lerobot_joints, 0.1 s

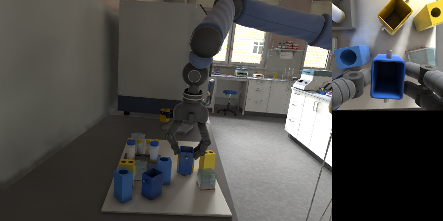R joints 101 6 -118 85 -73 12 -6, 798 52 151, -1 -13 -99, -99 11 -1, 41, tips 0 -32 176, 15 31 178, -15 31 178. Torso joints 825. Base. Camera 922 786 463, -6 -97 -24, -100 4 7
{"j1.pos": 101.4, "j2.pos": 5.7, "j3.pos": -117.5, "j4.pos": 84.6, "j5.pos": -72.6, "j6.pos": 12.3, "j7.pos": -6.4, "grip.pos": 27, "thumb_x.pos": 0.0, "thumb_y.pos": -32.1, "thumb_z.pos": 175.9, "index_x.pos": 15.2, "index_y.pos": 31.3, "index_z.pos": 177.6, "middle_x.pos": -15.2, "middle_y.pos": 31.3, "middle_z.pos": 177.8, "t1.pos": 824.7, "forward.pos": 0.0, "left.pos": 0.0, "turn_left.pos": 0.0}

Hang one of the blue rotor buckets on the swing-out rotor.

{"j1.pos": 105.5, "j2.pos": 7.0, "j3.pos": -120.6, "j4.pos": 87.5, "j5.pos": -70.1, "j6.pos": 15.4, "j7.pos": -8.2, "grip.pos": 17, "thumb_x.pos": 0.0, "thumb_y.pos": -18.3, "thumb_z.pos": 172.0, "index_x.pos": 15.2, "index_y.pos": 20.6, "index_z.pos": 174.8, "middle_x.pos": -15.2, "middle_y.pos": 20.4, "middle_z.pos": 175.4, "t1.pos": 825.2, "forward.pos": 0.0, "left.pos": 0.0, "turn_left.pos": 0.0}
